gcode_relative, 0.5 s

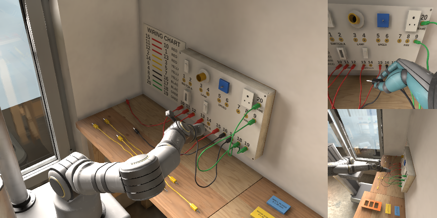R 537 32 189, 27 63 -73, 93 -36 3, 2, tips 13 28 105, 14 48 107, 5 38 52. Base. Camera -184 -690 993, 52 64 -57, 77 -63 0

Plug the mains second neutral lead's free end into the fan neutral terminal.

G91 G1 X22.8 Y-48.7 Z34.9 A2.7 B-2.8 C-26.3 S0.0
M100 (thumb) 1.1 8.5 -4.6
M100 (index) 1.8 -9.8 -5.4
